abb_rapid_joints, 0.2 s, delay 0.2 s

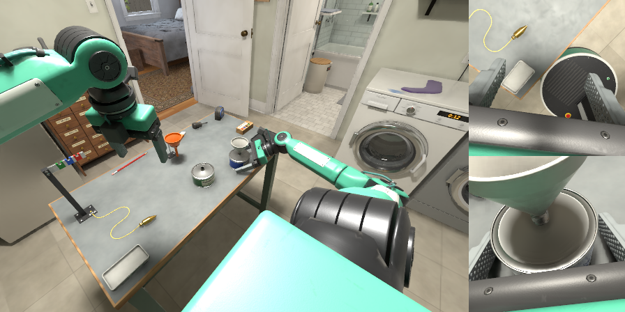R joints -23 55 25 88 121 -59 101, 491 -573 18, 67 60 -43, 67 -74 1, 110. L joints 100 -7 -76 84 93 -97 32, 479 -205 308, 9 -11 -99, -87 -50 -2, 88. Torso joints 597. Camera 107 -70 597, 47 -59 -66, -78 -63 0
T_ROB_R: MoveAbsJ [-23.5,54.8,24.6,88.2,120.8,-58.8,100.6], vmax, fine, tool0;
T_ROB_R: g_MoveTo 109.8;
T_ROB_L: MoveAbsJ [99.8,-7.2,-76.5,84.0,93.0,-97.1,32.0], vmax, fine, tool0;
T_ROB_L: g_MoveTo 88.5;
Set_torso [597.5];

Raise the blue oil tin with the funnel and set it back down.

T_ROB_R: MoveAbsJ [-27.2,54.6,29.8,88.0,122.0,-61.9,99.6], vmax, fine, tool0;
T_ROB_L: MoveAbsJ [99.8,-7.2,-76.4,84.1,93.0,-97.1,32.1], vmax, fine, tool0;
